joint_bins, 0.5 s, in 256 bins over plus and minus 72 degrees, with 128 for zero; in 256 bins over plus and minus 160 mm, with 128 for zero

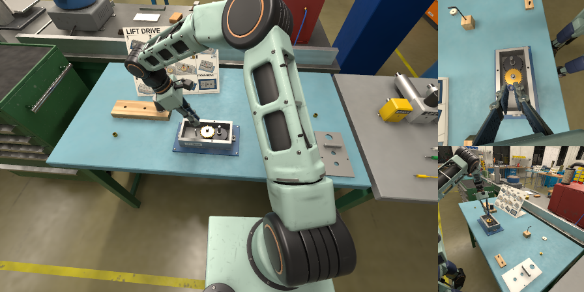R joints -11 54 46 86 -55 81 -25, 476 246 123, 5 -43 -90, -99 -13 0, 15. Torso joints 430. Base. Camera -10 138 692, 54 1 -84, 3 -100 0

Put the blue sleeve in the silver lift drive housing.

123 134 125 123 128 128 132 16 128 128 128 128
